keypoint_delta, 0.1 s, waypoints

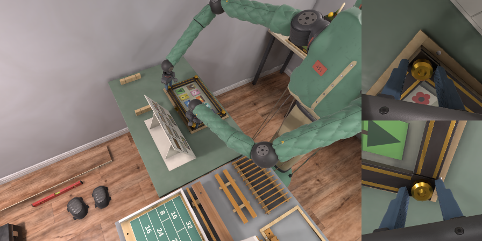R -87 1218 1134, 0 100 0, -57 0 -82, 39. L 95 1217 783, 0 100 0, -82 0 57, 39. Base. Camera 1267, 0 83 56, 100 -1 0

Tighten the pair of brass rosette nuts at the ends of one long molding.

R500499500462500510540500489 L500500499489501462510500540 B500500500
